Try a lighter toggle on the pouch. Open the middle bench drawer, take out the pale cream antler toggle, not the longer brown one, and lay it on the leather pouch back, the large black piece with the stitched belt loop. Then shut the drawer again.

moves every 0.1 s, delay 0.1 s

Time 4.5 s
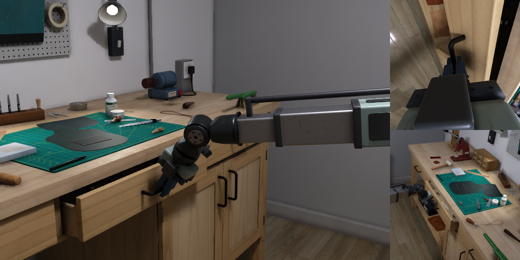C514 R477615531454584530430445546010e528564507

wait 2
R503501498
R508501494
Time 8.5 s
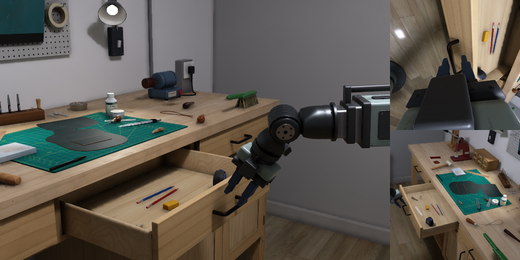C514 R524601493459587528428450548031e574552475

R466473483494501492500
R456482489494500492500
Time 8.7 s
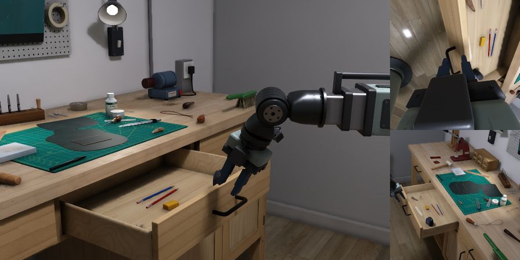C514 R519593488464590524426457551031e567544473

R450491496494500492500
R450496501494501492500
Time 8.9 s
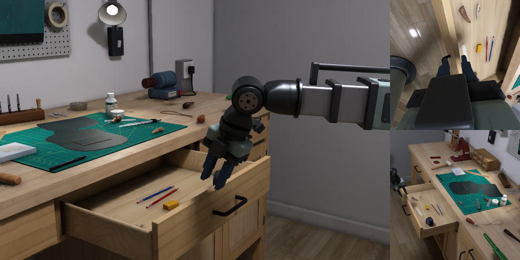C514 R508590486470593520423464553031e554539472

R449501504494501492500
R450504504495500493500
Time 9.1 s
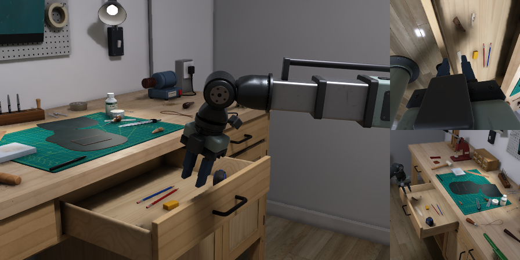C514 R497589486476596516422471555031e540536474

R453511504495500493500
R455518504494501492500
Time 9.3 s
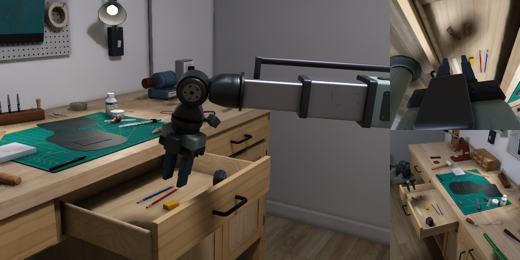C514 R487591487481597513420477556031e526536477

R460525504494501492500
R467530502495501493500
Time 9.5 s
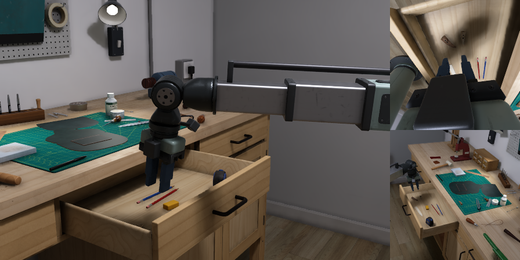C514 R477596488488599508420485558031e512539480

R474534501495501493500
R479535501496500494500
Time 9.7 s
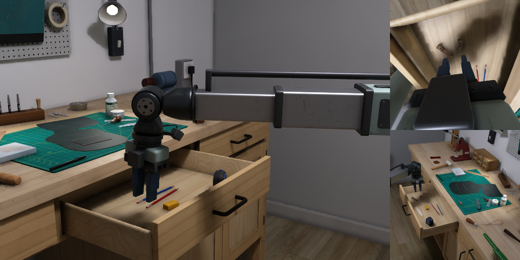C514 R470603488493600505419492559031e501544483

R486529501497500496500
R491521501498500497500
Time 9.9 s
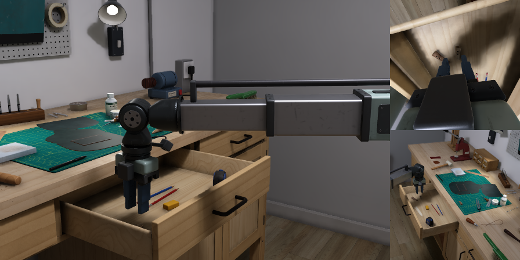C514 R466610489498600502419497559031e493550485

R497510500
R499503500
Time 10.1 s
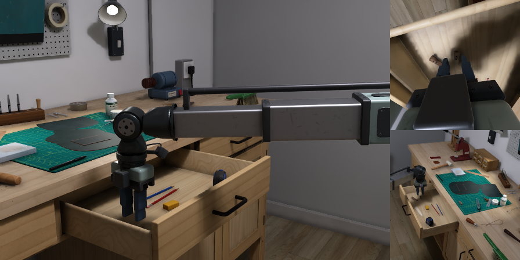C514 R464614489500600501419500559031e490555486

hold
hold
R500500500499501500500
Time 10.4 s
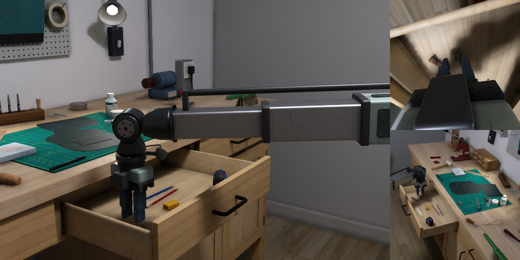C514 R465614489500600501419499559031e490556486

R500502500499504500500
R500504501500507500500
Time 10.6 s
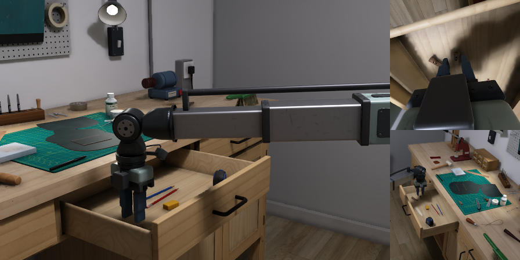C514 R465614489500600500419500559031e490555486

R500505502500509500500
R500506502500509500500
